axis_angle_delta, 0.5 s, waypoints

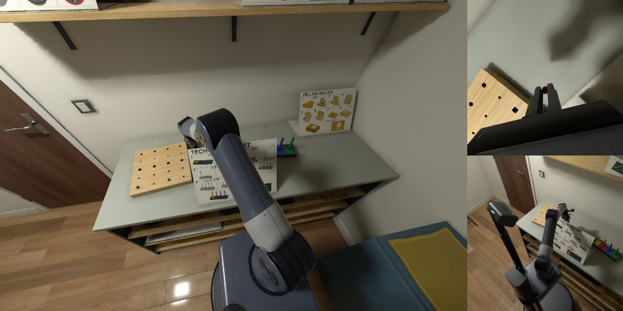R 652 227 938, 24 -12 -96, -46 -89 0, 12. Base. Head -9 49. Camera 18 142 1598, 64 -11 -76, -16 -99 0

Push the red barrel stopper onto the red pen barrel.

position: 0.5 -18.9 3.3; rotation: -0.03 0.05 -1.00 3.8; gripper: 0.0
base: 0.0 0.0 0.0
